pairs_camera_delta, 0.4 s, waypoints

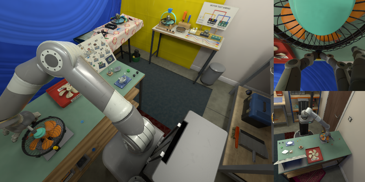R -671 199 666, -42 32 85, -57 64 -52, 5, tips 0 -17 175, 30 107 170, 0 11 177, -30 107 170. Base. Camera 778, 0 -59 -81

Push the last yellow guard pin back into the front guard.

position x=+2 y=+5 z=+5 rotation rx=-0.1 ry=+0.1 rz=-0.1 grip=-5 thumb thumb_x=+0 thumb_y=+3 thumb_z=-1 index index_x=+0 index_y=-4 index_z=+2 middle middle_x=+0 middle_y=-5 middle_z=-1 ring ring_x=+0 ring_y=-3 ring_z=+2 | base forward=+0 left=+0 turn_left=+0.0
